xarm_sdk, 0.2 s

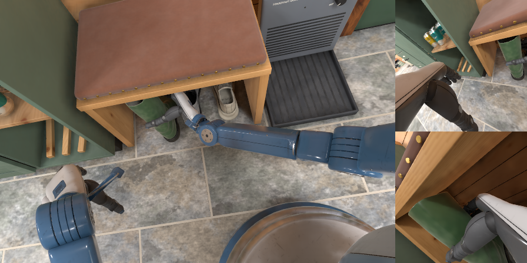R 816 -208 251, 80 56 -22, 59 -79 13, 128, tips 20 -8 177, 28 144 178, 5 138 178, -18 138 173, -40 140 150. L 664 110 418, 0 -1 -100, -100 0 0, 136, tips 21 15 175, 30 -148 177, 6 -149 178, -18 -150 173, -40 -147 146. Camera 284 -26 1112, 34 -21 -92, -79 -60 -15
right.set_servo_cartesian([815.9, -208.5, 251.0, 149.8, -75.0, 66.2])
right.set_gripper_position(797)
right.move_thumb(19.7, -7.7, 177.0)
right.move_index(28.4, 144.4, 178.2)
right.move_middle(5.0, 138.5, 178.3)
right.move_ring(-18.1, 138.1, 173.3)
right.move_little(-39.6, 140.0, 149.6)
left.set_servo_cartesian([664.4, 110.2, 417.6, -180.0, -0.3, -90.0])
left.set_gripper_position(850)
left.move_thumb(21.4, 15.5, 175.3)
left.move_index(29.9, -148.5, 177.0)
left.move_middle(5.7, -149.0, 177.9)
left.move_ring(-17.8, -149.8, 172.7)
left.move_little(-39.8, -147.1, 145.8)

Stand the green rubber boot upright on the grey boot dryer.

right.set_servo_cartesian([772.9, -172.8, 256.0, 147.4, -75.2, 70.5])
right.set_gripper_position(705)
right.move_thumb(23.4, 26.5, 180.8)
right.move_index(29.5, 130.7, 181.3)
right.move_middle(6.3, 128.3, 178.1)
right.move_ring(-17.8, 135.7, 173.5)
left.set_servo_cartesian([664.2, 110.8, 417.6, -180.0, -0.3, -90.0])
